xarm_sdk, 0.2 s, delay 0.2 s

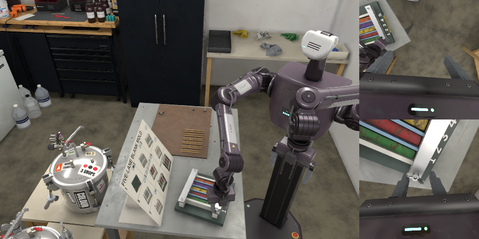R 595 -77 83, 0 0 -100, -75 66 0, 43. L 512 125 403, 0 0 -100, 0 100 0, 110. Base. Camera 1259 276 1162, -59 -51 -62, -65 76 -1
right.set_servo_cartesian([594.6, -77.5, 83.2, 179.9, 0.1, -131.6])
right.set_gripper_position(335)
left.set_servo_cartesian([512.1, 125.4, 403.1, -180.0, -0.1, 180.0])
left.set_gripper_position(850)
base.move(0.0, 0.0, 0.0)

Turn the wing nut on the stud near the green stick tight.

right.set_servo_cartesian([558.0, -80.8, 82.7, 179.9, 0.3, -122.1])
right.set_gripper_position(336)
left.set_servo_cartesian([511.4, 122.8, 403.7, -180.0, 0.0, 180.0])
base.move(0.1, -0.2, -0.1)
